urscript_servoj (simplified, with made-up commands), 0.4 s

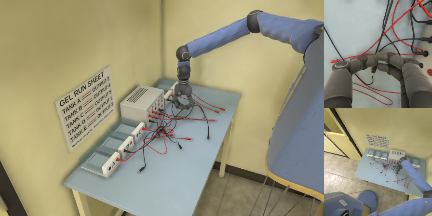R joints 82 53 -105 95 -69 -7 125, 741 -410 88, 0 1 -100, 99 10 0, 0, tips 0 -12 159, 15 3 160, -15 9 161. Torso joints 910. Base. Camera 136 843 1016, 43 -71 -55, -86 -51 -2
servoj([1.4277, 0.9287, -1.8240, 1.6572, -1.2049, -0.1160, 2.1880])
rq_move(255)
set_thumb([0.000, -0.012, 0.159])
set_index([0.015, 0.003, 0.160])
set_middle([-0.015, 0.009, 0.161])
set_torso([0.910])
set_base([0.000, 0.000, 0.0000])

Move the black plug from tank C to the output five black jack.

servoj([1.4263, 0.9414, -1.8235, 1.6517, -1.2035, -0.1134, 2.1703])
set_thumb([0.000, 0.000, 0.151])
set_index([0.015, -0.006, 0.154])
set_middle([-0.015, -0.002, 0.155])
set_base([0.000, 0.000, 0.0001])
